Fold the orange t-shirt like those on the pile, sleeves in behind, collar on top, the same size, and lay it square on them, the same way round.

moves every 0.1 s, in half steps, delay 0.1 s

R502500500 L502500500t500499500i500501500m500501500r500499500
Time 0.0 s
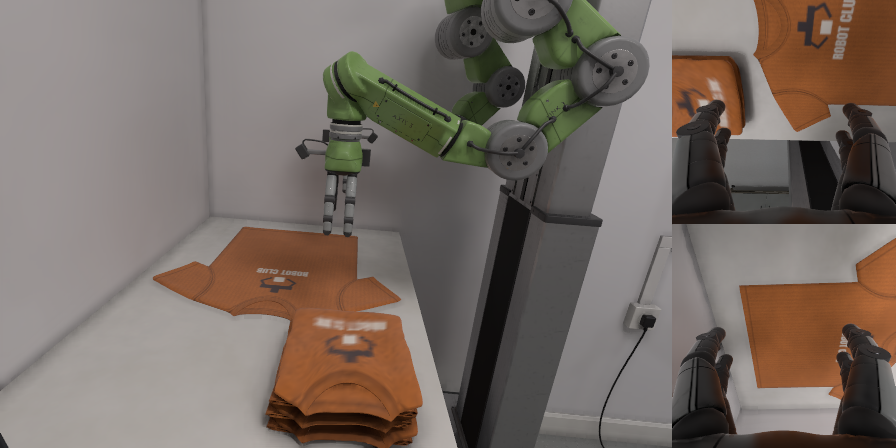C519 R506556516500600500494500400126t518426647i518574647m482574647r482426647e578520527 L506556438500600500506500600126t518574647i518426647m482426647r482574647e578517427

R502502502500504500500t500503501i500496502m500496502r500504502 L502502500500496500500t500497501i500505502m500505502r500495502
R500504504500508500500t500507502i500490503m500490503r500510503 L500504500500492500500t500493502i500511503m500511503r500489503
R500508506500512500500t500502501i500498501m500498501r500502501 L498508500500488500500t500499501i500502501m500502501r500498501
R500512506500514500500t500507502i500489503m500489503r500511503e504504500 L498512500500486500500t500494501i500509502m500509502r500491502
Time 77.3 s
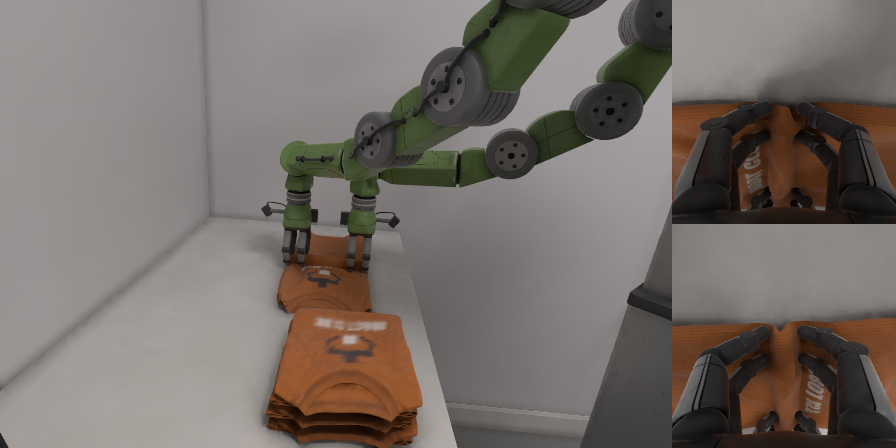C519 R521602483500600500492500400013t519484644i518513643m482515643r482485643e592523456 L482602487500600501509499600012t519515644i518487643m482485643r482514643e525517426

Rt500515494i500479491m500479491r500521491 Lt500490497i500514495m500516495r500484495
Rt500508499i500489497m500488497r500512497 Lt500496500i500505500m500509498r500491498
Rt500504500i500495499m500493499r500507499 Lt500499501i500501502m500505500r500496500
Rt500497502i500505502m500503502r500497502 Lt500505502i500493503m500497502r500504502
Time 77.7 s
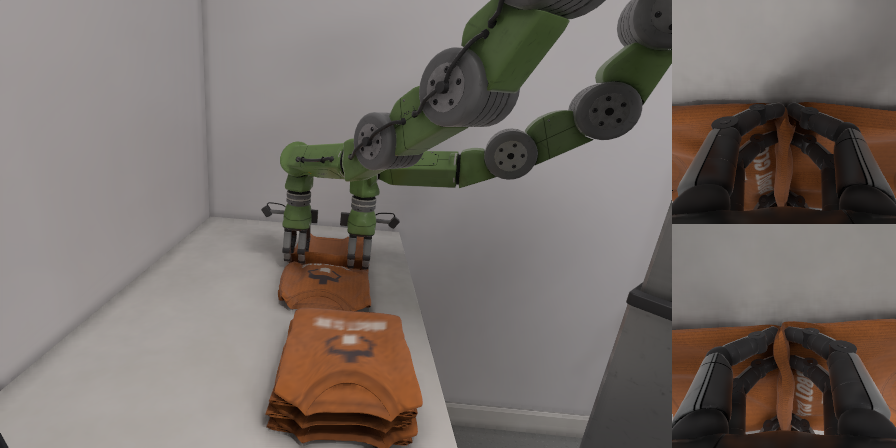C519 R521602483500600500492500400003t518488644i518508642m482510643r482490643e592523456 L482602487500600501509499600001t519510644i518493642m482489643r482510643e525517426

Rt500492503i500512504m500510504r500491504 Lt500509503i500487504m500491503r500510503
Rt500491503i500513504m500511504r500490504 Lt500509503i500486504m500490503r500510503
Rm500510503r500490503 Li500491503m500491503r500510503
Rm500508502r500492502 Lm500492502r500508502
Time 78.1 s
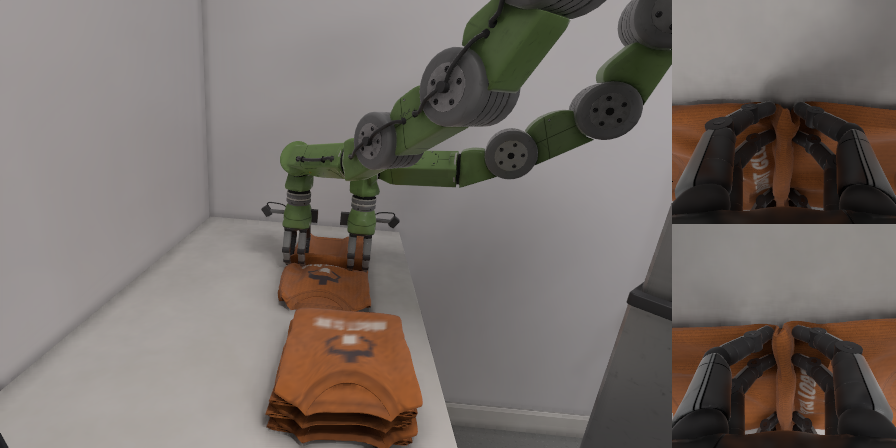C519 R521602483500600500492500400023t518480647i518519646m482518646r482482646e592522456 L482602487500600501509499600023t519519647i518480646m482482646r482518645e525517426

Rt500502500i500500501m500502501r500498501 Lt500498500i500502500m500498501r500502502
Rt500506498i500492498m500492498r500509498 Lt500494498i500508497m500507498r500494498
Rt500513495i500482493m500481493r500519493 Lt500488496i500516494m500517494r500484495
Rt500518492i500475488m500474488r500526488 Lt500485494i500521491m500522491r500478491
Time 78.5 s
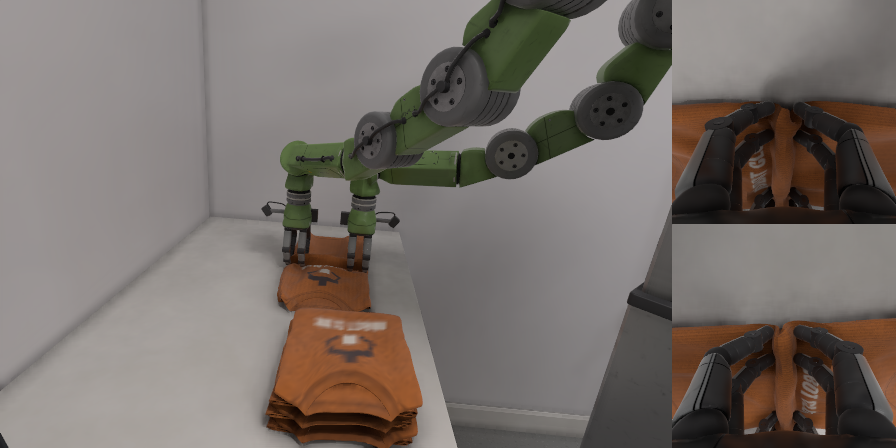C519 R521602483500600500492500400011t518486645i518513644m482513644r482487645e592522456 L482602487500600501509499600011t519514645i518487644m482486645r482514644e525517426

Rt500511496i500484494m500484493r500516493 Lt500491497i500513495m500514495r500486495
Ri500489496m500487495r500513495 Li500506499m500509497r500491497
Rt500508497i500488495m500485494r500515494 Lt500496499i500505499m500508498r500492498
Ri500488495r500515494 Lt500497499i500504499m500507498r500493498
Rt500511495i500485493m500482492r500518492 Lt500495498i500506498m500509497r500491497
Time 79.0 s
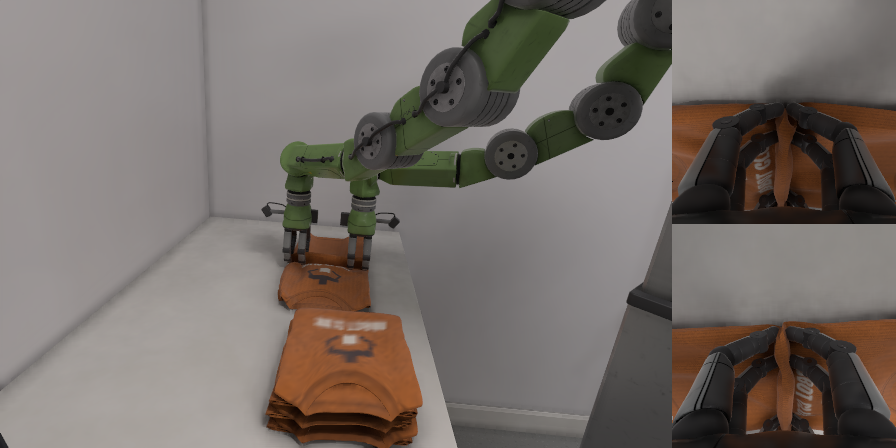C519 R521602483500600500492500400002t518490644i518508643m482509644r482490644e592523456 L482602487500600501509499600000t519510644i518493643m482490644r482510644e525517426

Rt500518491i500475486m500473485r500527485 Lt500489495i500514494m500518492r500482492
Rt500522488i500470481m500468480r500532480 Lt500485493i500520490m500524488r500476488
Rt500524486i500467478m500465477r500535477 Lt500476486i500531479m500535477r500465477
Rt500525486m500464476r500536476 Lt500474484i500533477m500536475r500464475
Rt500525485i500466477 Lm500536475r500463475
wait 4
R503494497 L503494497
R502488494 L502486494
R501482493 L501482493499500502500
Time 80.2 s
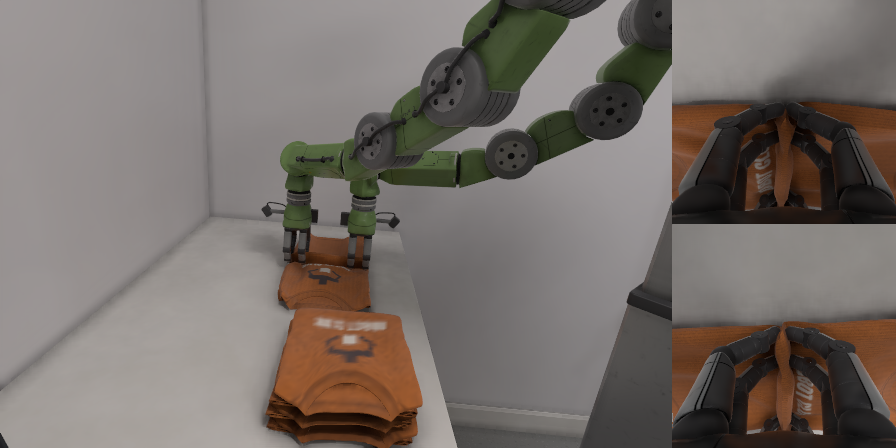C519 R521601483500600500492500400002t518490644i518508643m482509644r482491643e592523456 L482602486500600500509500600000t519509644i518493643m482491644r482509644e526518425

R502480491497500500500 L502478491
R502476491 L502476491497500500500
R503474490 L502474488
R502472488 L502472488m500537475
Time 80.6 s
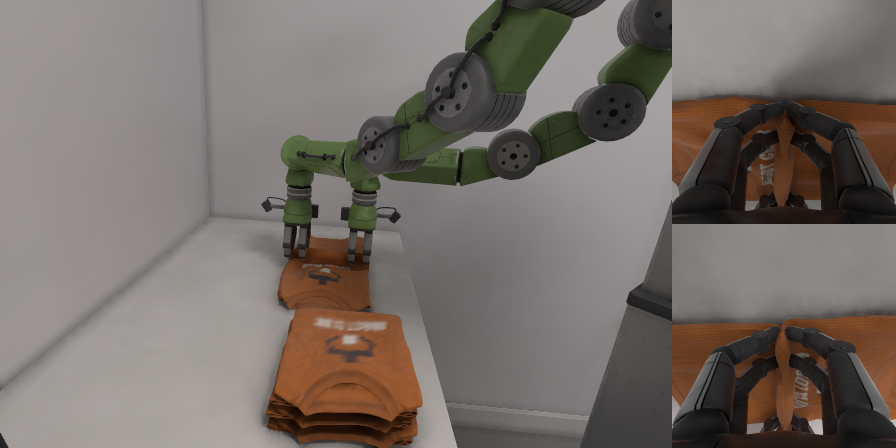C519 R521597481500600499492499400002t518490644i518508643m482509644r482491643e593522455 L481597485500600499509501600000t519509644i518493643m482491644r482509644e527518424

R500472487497500500500 L501472486497500500500
R501470486 L501468486
R501470486 L501468486497500500500
R501468483497500500500 L501468483
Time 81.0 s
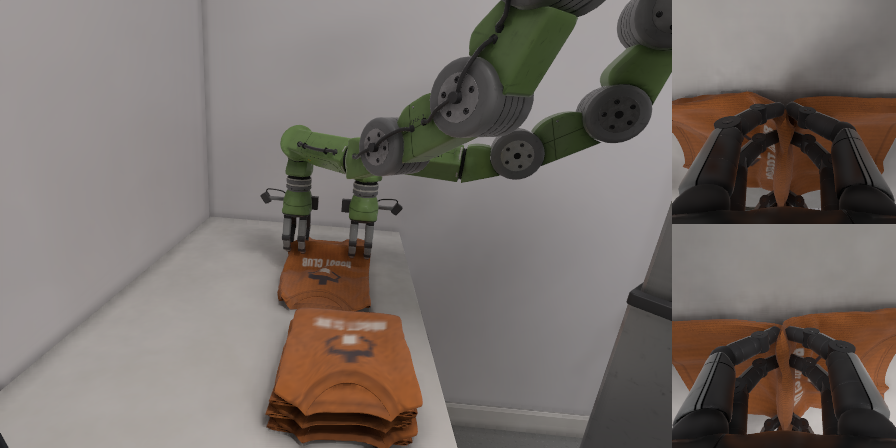C519 R521592479499600498492498400002t518490644i518508643m482509644r482491643e594522454 L481592482499600498508502600000t519509644i518493643m482491644r482509644e528519422

R502466481 L501466480497500500500
R502466478496500499500 L502466478496500499500
R502466476496500499500 L502466476496500499500
R501464473 L501464473496500499500
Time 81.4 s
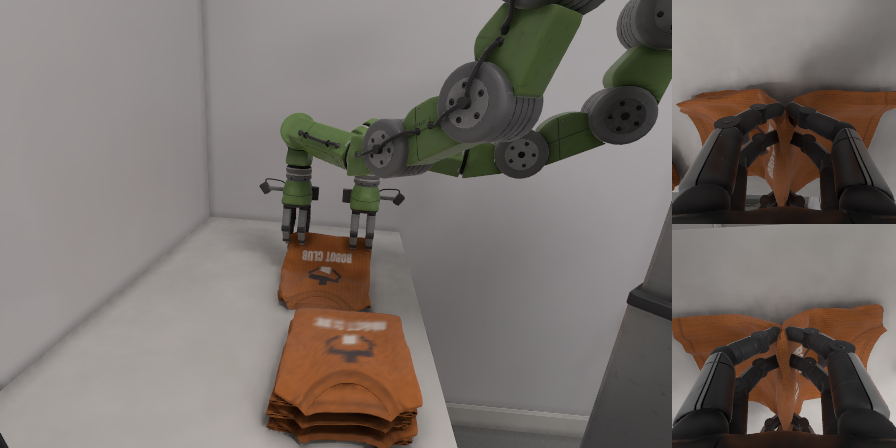C519 R521584474499600496491496400002t518490644i518508643m482509644r482491643e595521453 L481584478500600496508504600000t519509644i518493643m482491644r482509644e529519418

R501464473497498500500 L501464470494500501500
R503466471494500501500 L501464470494498501500
R502464468494500501500 L501464470
R502464468 L501464470496500499500
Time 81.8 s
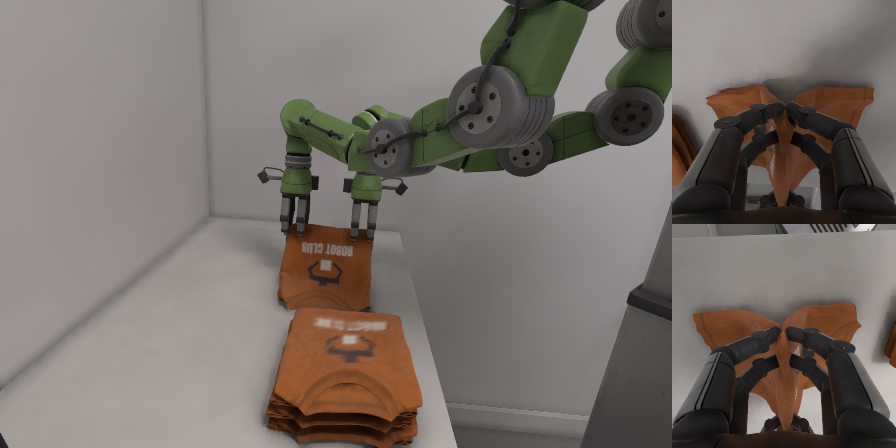C519 R521576468499600493492493401002t518490644i518508643m482509644r482491643e596519451 L481576471499600494508506600000t519509644i518493643m482491644r482509644e530518415

R504464470496500499500 L502464468493500499500
R503462471494500501500 L504462470
R503462471494500501500 L503462471494500501500
R503462471494500501500 L503462471494500501500
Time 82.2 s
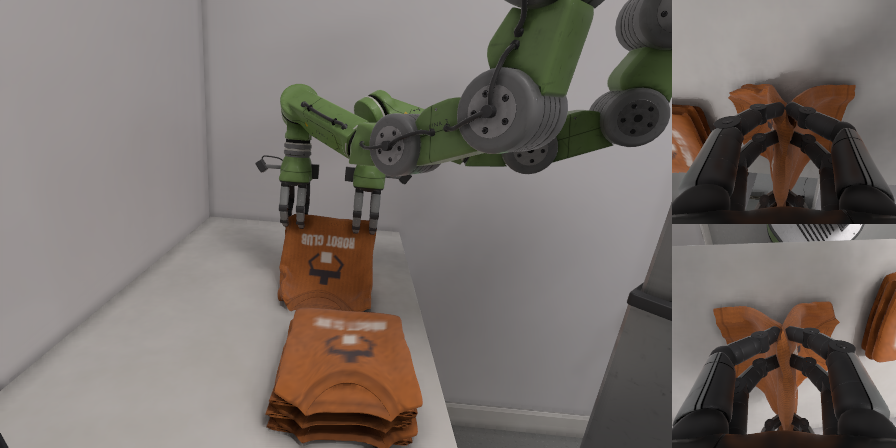C519 R521569462498600490492490401002t518491644i518508643m482509644r482491643e596517449 L481568465499600491508509599000t519509644i518493643m482491644r482509644e531515412

R504462473m500463475 L503462471493500499500
R506462471494498501500 L504464470
R506464471494498501500 L504464473493500499500
R503464474494500501500 L506464474
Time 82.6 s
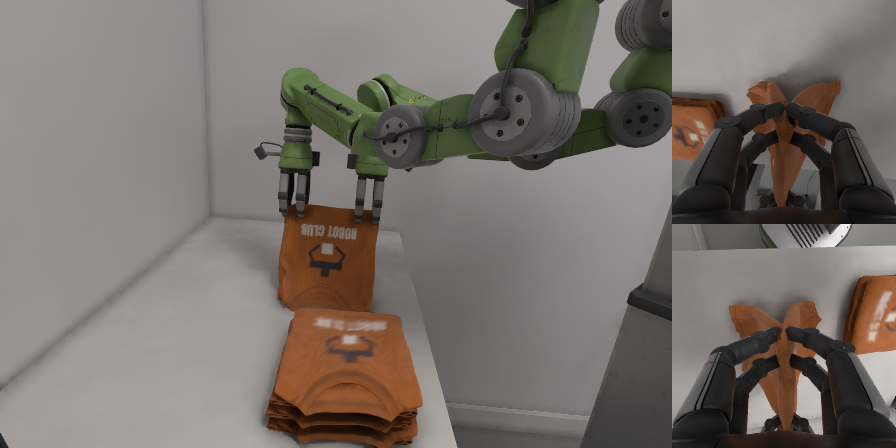C519 R521562456498599487492487401002t518491644i518508643m482509644r482491643e596516448 L481562459499599488508512599000t519509644i518493643m482491644r482509644e532513410

R505466475494500501500 L505464475494500501500
R505466478496500499500 L505466478493500499500
R505466481496500499500 L505466481
R504466483 L504466483496500499500
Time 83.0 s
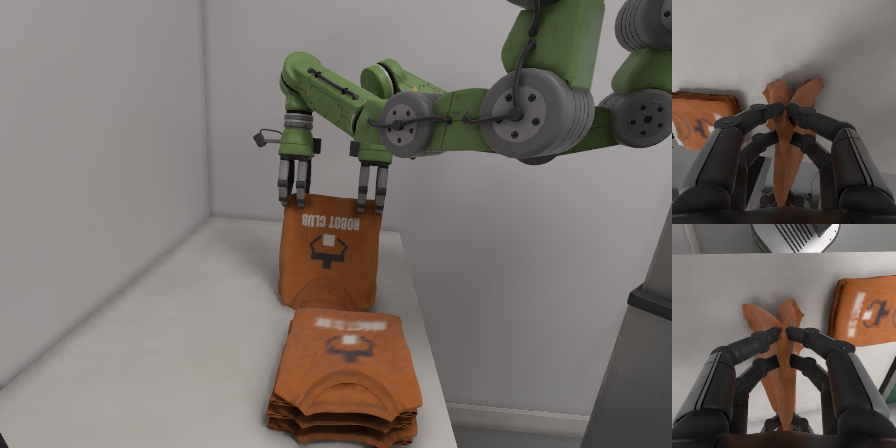C519 R521553450498599484493484402002t518491644i518508643m482509644r482491643e596512447 L482553453499599484508516598000t519509644i518493643m482491644r482509644e533506407

R504468485496500502500 L503468484
R504470488 L503470487497498500500
R506470489497500500500 L504470488497498500500
R505472491 L506472489496500499500
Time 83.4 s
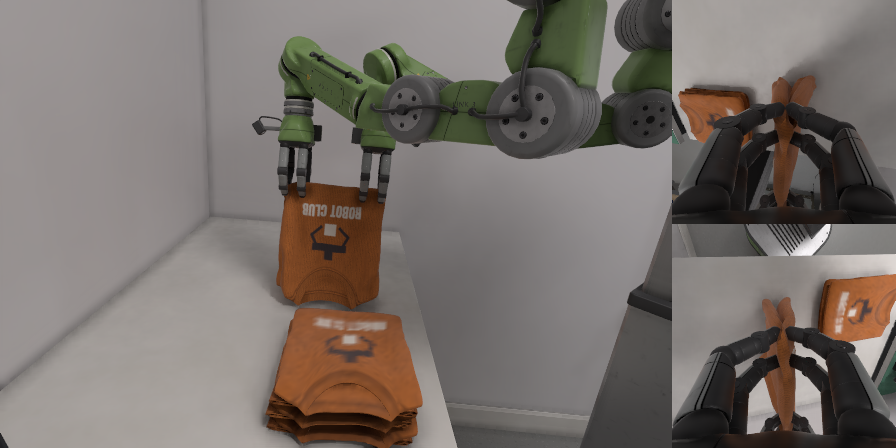C519 R522547447497598482492482402002t518491644i518508643m482510644r482491643e596509446 L482547450500598482507518598000t519509644i518493643m482491644r482509644e534501406

R505474491497498500500 L505474491
R505478491 L503476493497500500500
R503480493 L505478494
R504480495498500499500 L505480494
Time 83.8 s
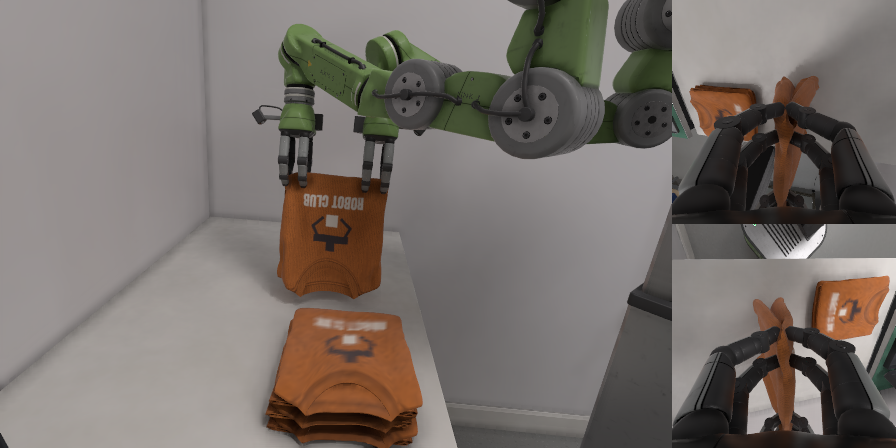C519 R522542445497598480493480402002t518491644i518508643m482510644r482491643e596506446 L482542448500598480507520598000t519509644i518493643m482491644r482509644e534496405

R503482497 L504484495498500499500
R503490497499500502500 L503490497
hold
hold
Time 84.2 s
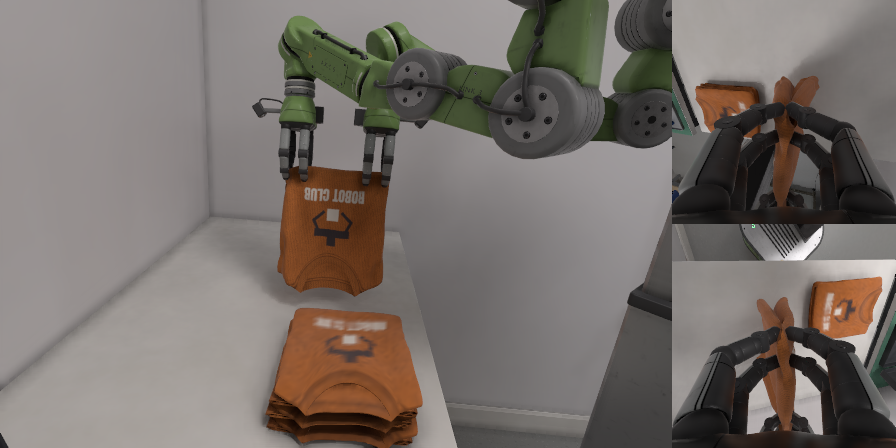C519 R522539445497598479493479402002t518491644i518508643m482510644r482491643e596504446 L482539447500598480507520598000t519509644i518493643m482491644r482509644e534494405

hold
hold
hold
hold
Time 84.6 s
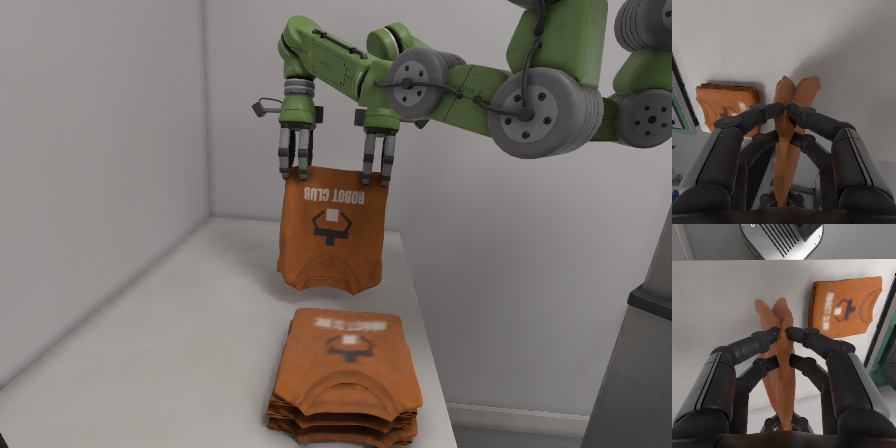C519 R522539445497598479493479402002t518491644i518508643m482510644r482491643e596504446 L482539447500598479507520598000t519509644i518493643m482491644r482509644e534494405

hold
hold
hold
hold
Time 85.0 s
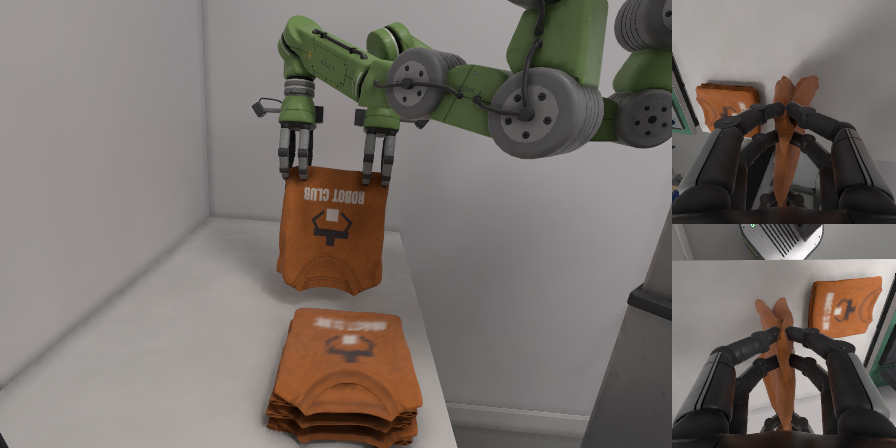C519 R522539445497598479493479402002t518491644i518508643m482510644r482491643e596504446 L482539447500598479507520598000t519509644i518493643m482491644r482509644e534494405

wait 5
R503496500 L503496500
R503486500e507462501 L503486500e499486502
R503468500e506446499 L503468500e499470502
R504454498e503446500 L506454499e500456500
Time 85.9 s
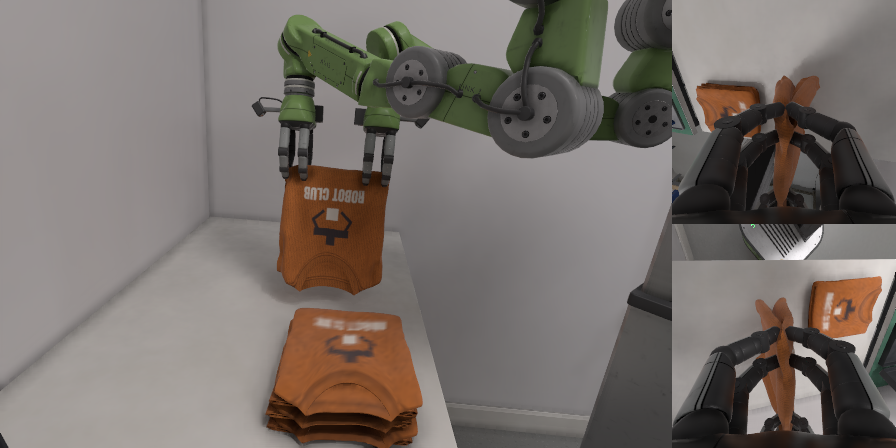C519 R522537445497598479493479402002t518491644i518508643m482510644r482491643e597498446 L482537448500598479507521598000t519509644i518493643m482491644r482509644e534490405

R506452499e500452500 L507450498e500452500
R504450501e499452502 L503450500e499452502
R503460500e499460502 L503460500e497462503
R503474500 L503474500e499476502
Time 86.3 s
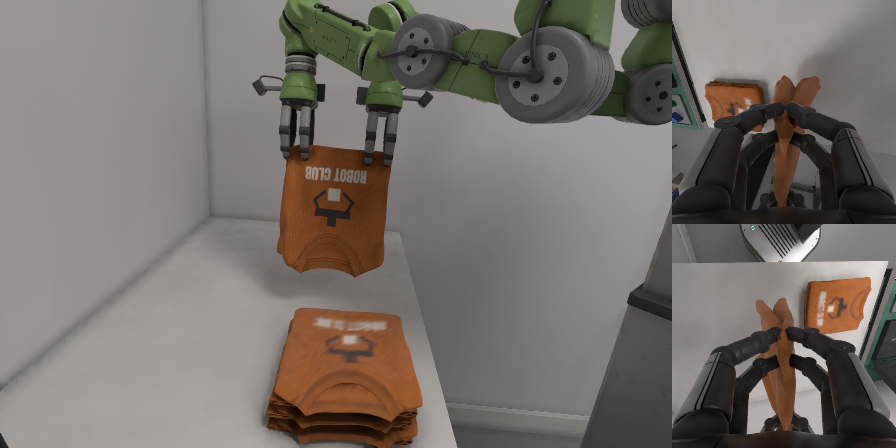C519 R522527445497598479493479402002t518491644i518508643m482510644r482491643e597488446 L483527447500598480507520598000t519509644i518493643m482491644r482509644e534481405

Le499492502
hold
L503498500
hold
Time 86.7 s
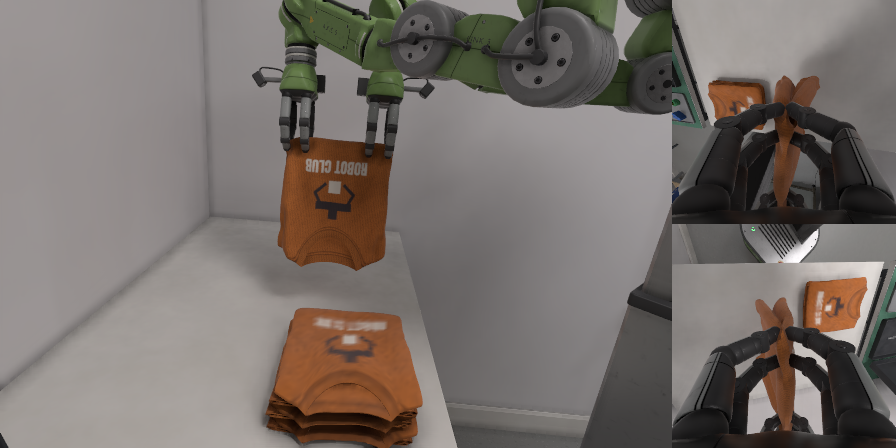C519 R522525445497598479493479402002t518491644i518508643m482510644r482491643e597487446 L483525448500598480507520598000t519509644i518493643m482491644r482509644e534480405

hold
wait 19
B493503500
B481509500
B467516500
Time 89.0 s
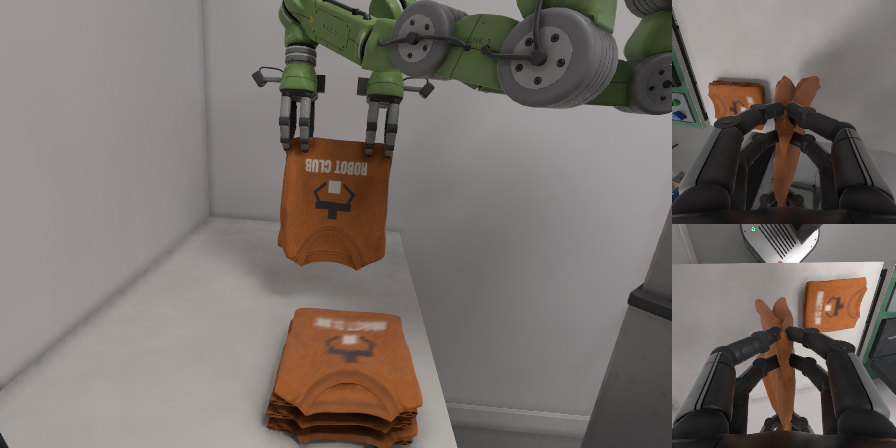C519 R522525444497598479493479403002t518491644i518508643m482510644r482491643e598487442 L483525447501598479507521598000t519509644i518493643m482491644r482509644e535480401

B457521500
L505494481502500501500 B450524500
B450524500
B454522500
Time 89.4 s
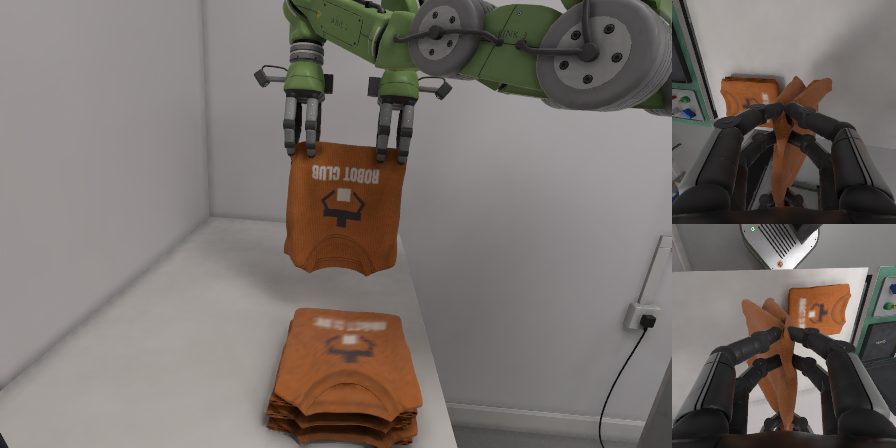C519 R528524421497598480493479402002t518491644i518508643m482510644r482491643e603487420 L488524424500598480507520598000t519509644i518493643m482491644r482509644e541480379

B465517500
B478511500
B491505500
L499504514 B494505500
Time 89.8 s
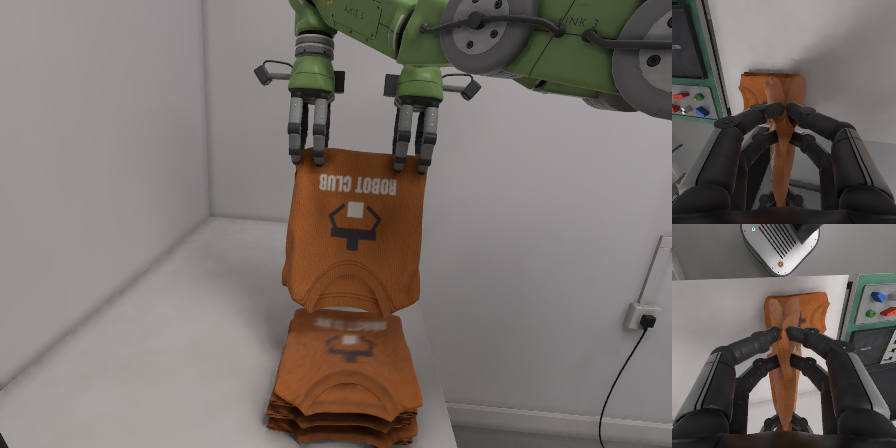C519 R531524406497598480493480402002t518491644i518508643m482510644r482491643e605487408 L491524409500598480507520598000t519509644i518493643m482491644r482509644e542480368

B487511500
B476520500
B467527500
B460534500
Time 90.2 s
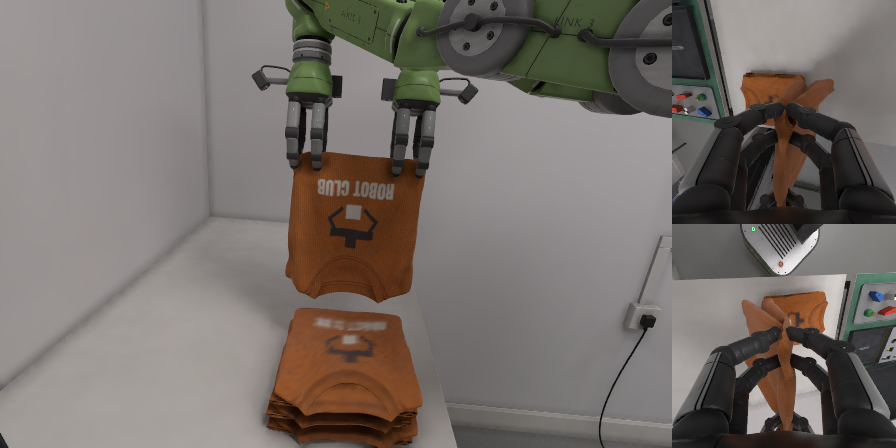C519 R530525401497598478493478403002t518491644i518508643m482510644r482491643e605487396 L490526404500598478507522597000t519509644i518493643m482491644r482509644e542480355

B455538500
B451541500
B451542500
B453541500
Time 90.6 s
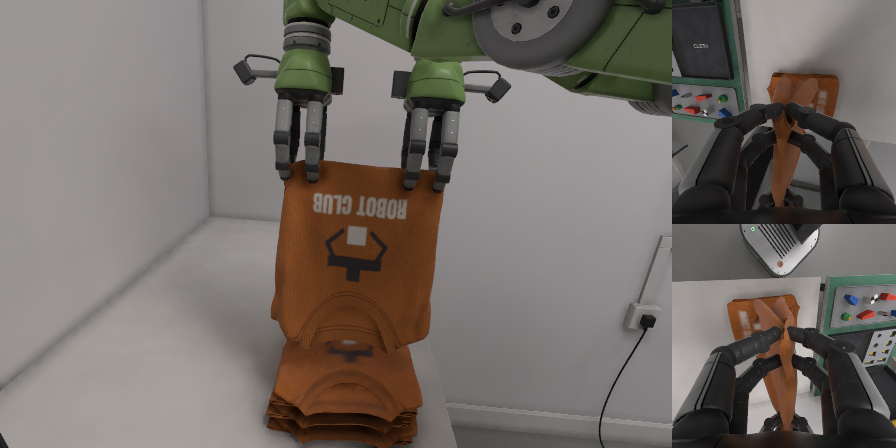C519 R529524371497598480493480402002t518491644i518508643m482510644r482491643e603487369 L489525373500598480507520598000t519509644i518493643m482491644r482509644e541480329

B455538500
B458534500
B465530500
B472523500
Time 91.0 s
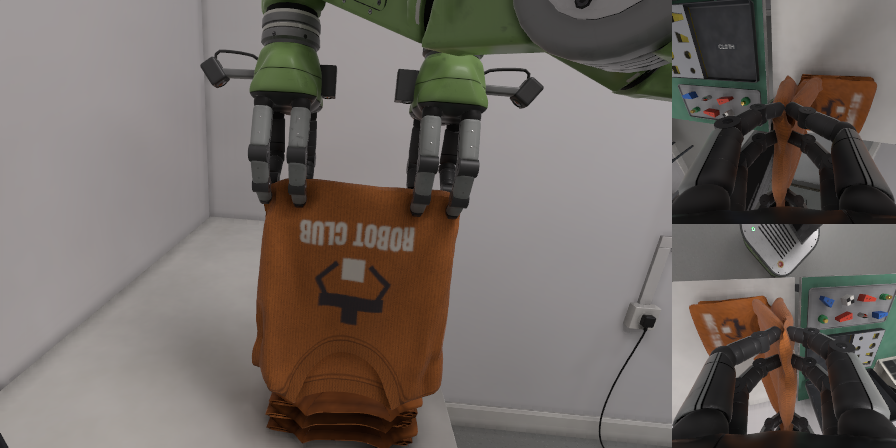C519 R528525347497598479493479402002t518491644i518508643m482510644r482491643e603487346 L488525350500598479507521598000t519509644i518493643m482491644r482509644e540480306

B481516500
B491508500
hold
hold
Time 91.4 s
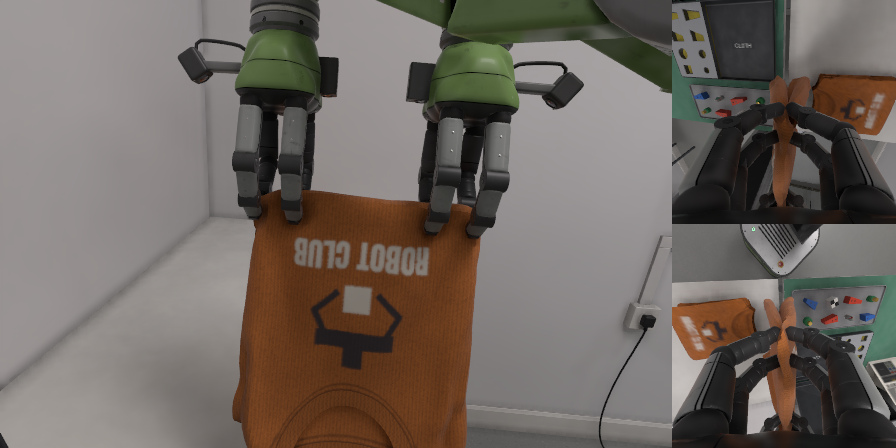C519 R528524337497598480493480402002t518491644i518508643m482510644r482491643e602487339 L488524339500598480507520598000t519509644i518493643m482491644r482509644e539480299

hold
hold
hold
hold
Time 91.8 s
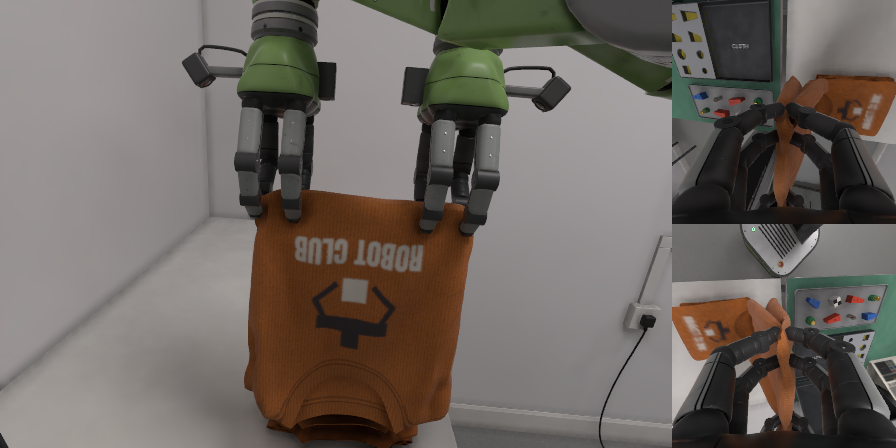C519 R527525340497598479493479402002t518491644i518508643m482510644r482491643e602487339 L488525342500598479507521598000t519509644i518493643m482491644r482509644e540480299

hold
hold
hold
hold
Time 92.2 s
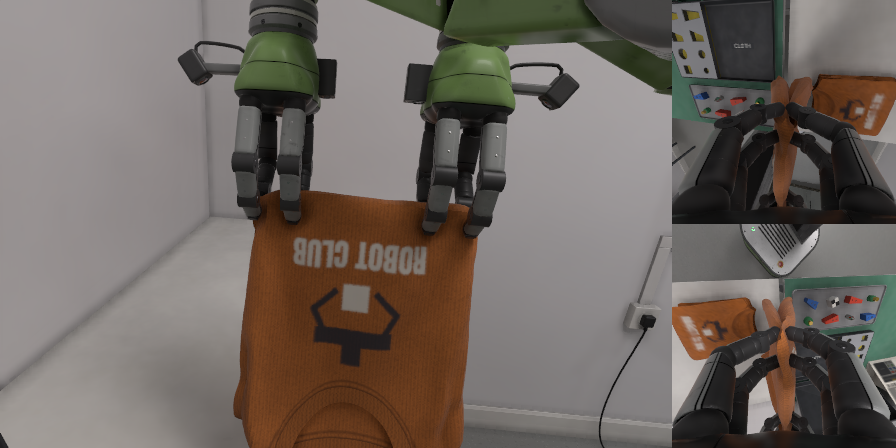C519 R527525338497598480493479402002t518491644i518508643m482510644r482491643e602487339 L488525341500598479507520598000t519509644i518493643m482491644r482509644e539480299

hold
hold
hold
hold
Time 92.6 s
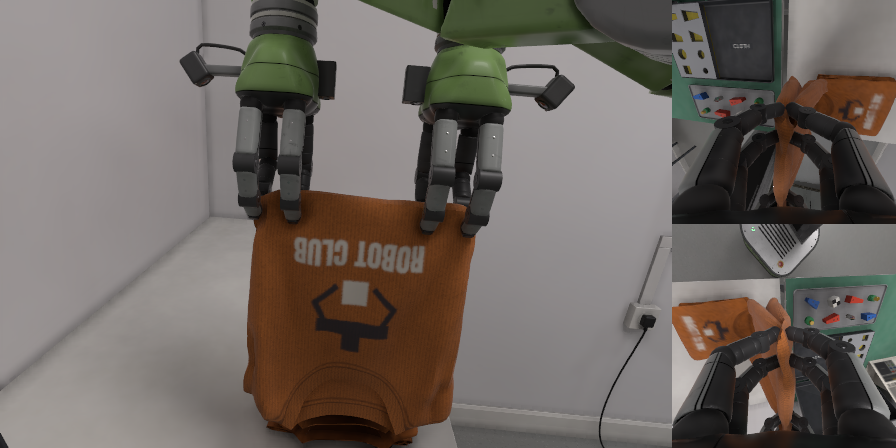C519 R527525339497598479493479402002t518491644i518508643m482510644r482491643e602487339 L488525341500598479507521598000t519509644i518493643m482491644r482509644e540480299

hold
hold
hold
hold
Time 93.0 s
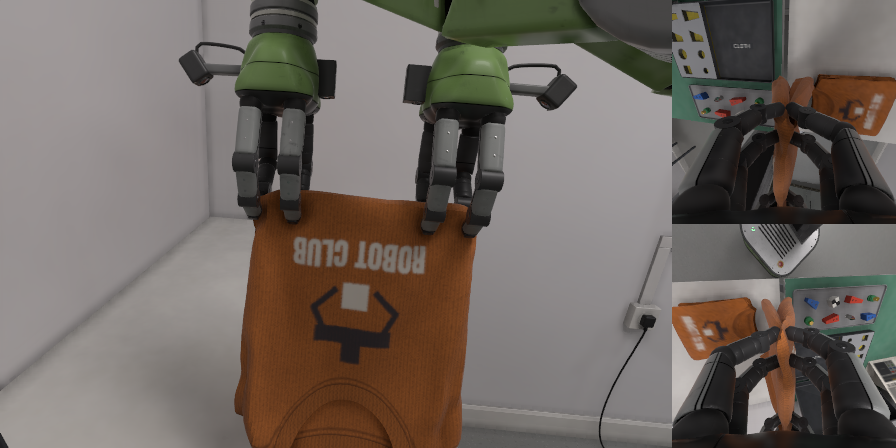C519 R527525338497598479493479402002t518491644i518508643m482510644r482491643e602487339 L488525341500598479507521598000t519509644i518493643m482491644r482509644e539480299

R504498498
hold
hold
hold
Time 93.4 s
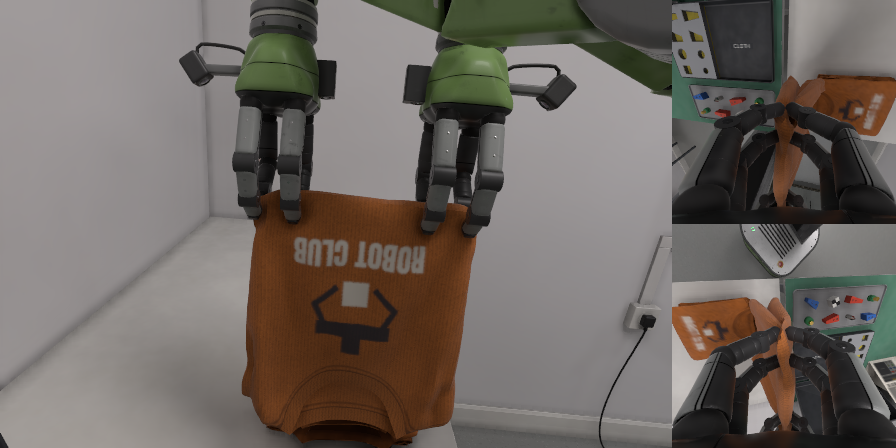C519 R527525338497598479493479402002t518491644i518508643m482510644r482491643e602487339 L488525341500598479507521598000t519509644i518493643m482491644r482509644e540480299

hold
hold
hold
hold
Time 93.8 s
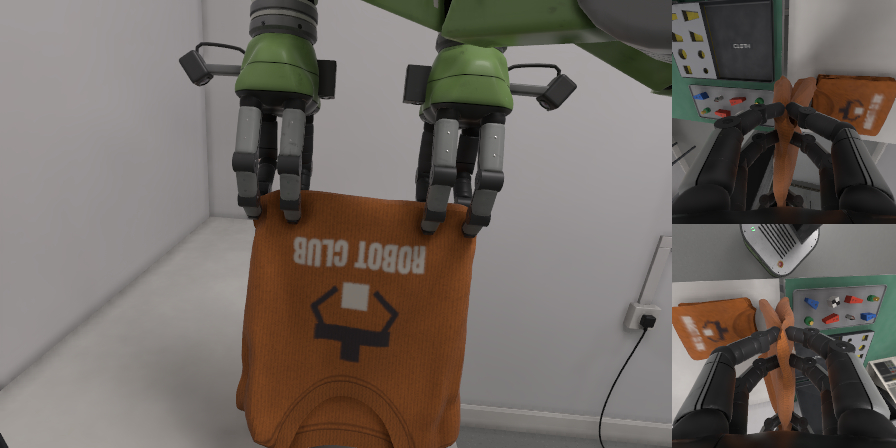C519 R527525338497598479493479402002t518491644i518508643m482510644r482491643e602487339 L488525341500598479507521598000t519509644i518493643m482491644r482509644e539480299

hold
hold
hold
hold
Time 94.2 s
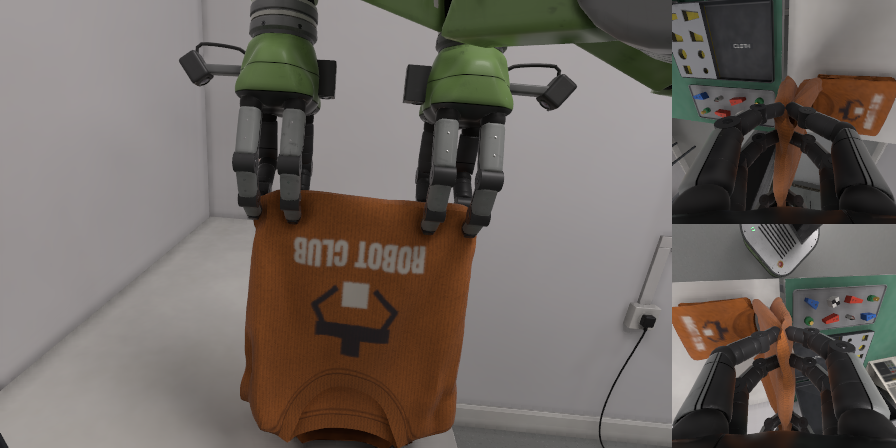C519 R527525338497598479493479402002t518491644i518508643m482510644r482491643e602487339 L488525341500598479507521598000t519509644i518493643m482491644r482509644e539480299

hold
hold
hold
hold
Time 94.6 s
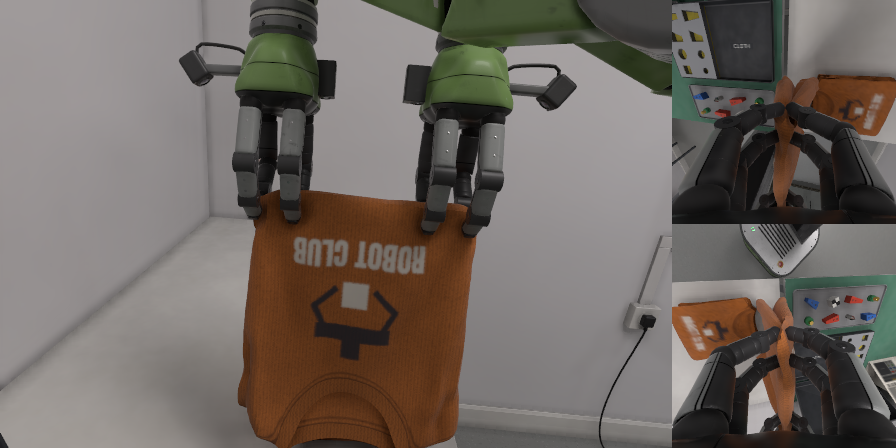C519 R527525338497598479493479402002t518491644i518508643m482510644r482491643e602487339 L488525341500598479507521598000t519509644i518493643m482491644r482509644e539480299

hold
hold
hold
hold
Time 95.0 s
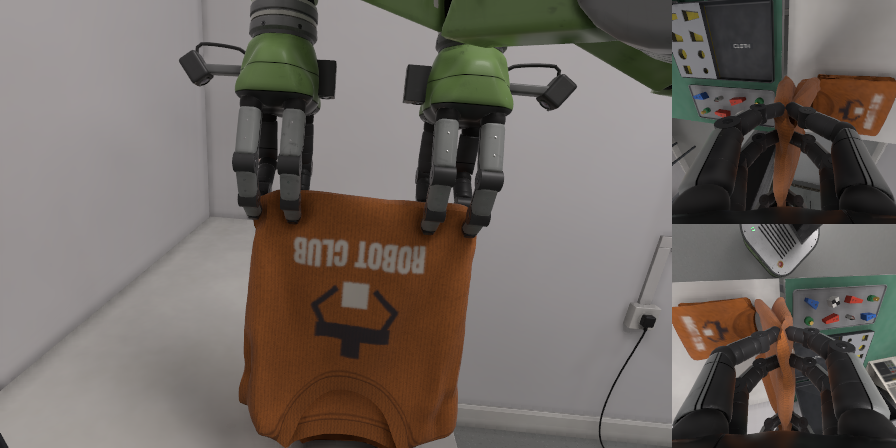C519 R527525338497598479493479402002t518491644i518508643m482510644r482491643e602487339 L488525341500598479507521598000t519509644i518493643m482491644r482509644e539480299

hold
hold
hold
hold
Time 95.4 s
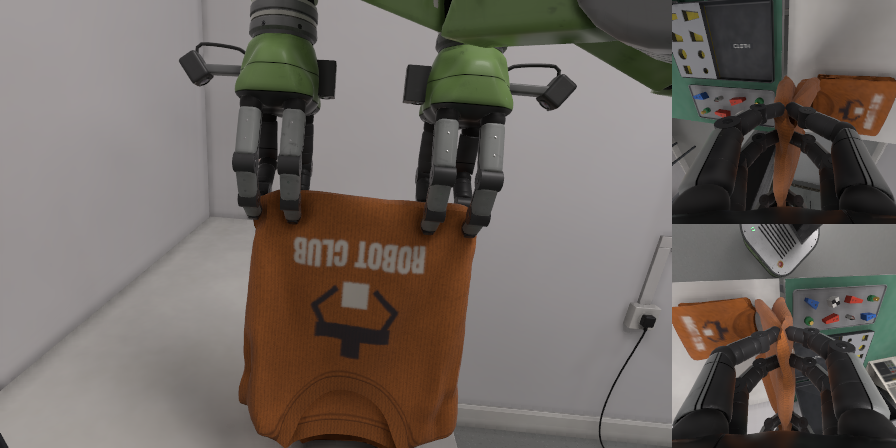C519 R527525338497598479493479402002t518491644i518508643m482510644r482491643e602487339 L488525341500598479507521598000t519509644i518493643m482491644r482509644e539480299

hold
hold
hold
hold
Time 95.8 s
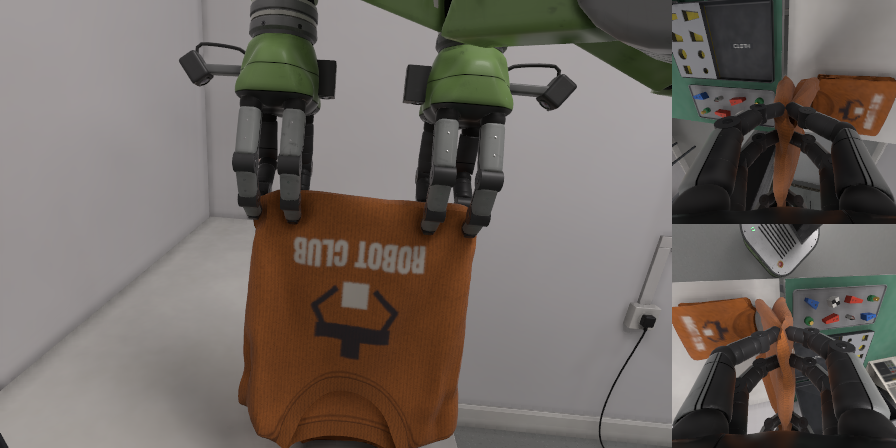C519 R527525338497598479493479402002t518491644i518508643m482510644r482491643e602487339 L488525341500598479507521598000t519509644i518493643m482491644r482509644e539480299

hold
hold
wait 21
R504500498 L503500497
R503504497 L504502495
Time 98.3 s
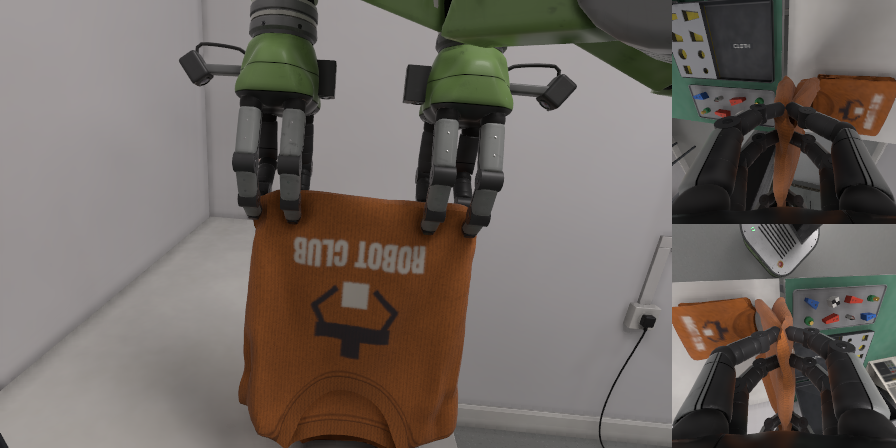C519 R527525338497598479493479402002t518491644i518508643m482510644r482491643e602487339 L488525341500598479507521598000t519509644i518493643m482491644r482509644e539480299

R504506495500498500500 L505506494
R504506495 L503508493500498500500
R502508494 L503508493
R502510494 L503508493
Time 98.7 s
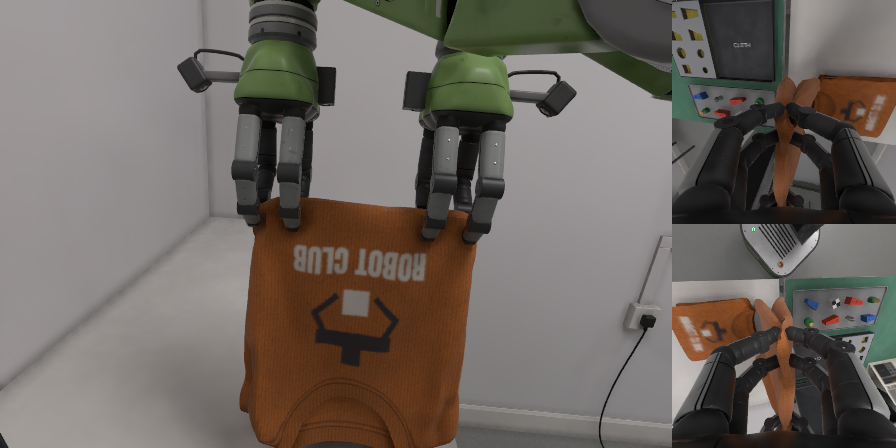C519 R527527337497598479494479402002t518491644i518508643m482510644r482491643e602488339 L488527340500598479506521598000t519509644i518493643m482491644r482509644e540481298

R504510495500498500500 L503508493
R504508495 L503508493499498502500
R504506495 L503506493
R504504495 L504504495
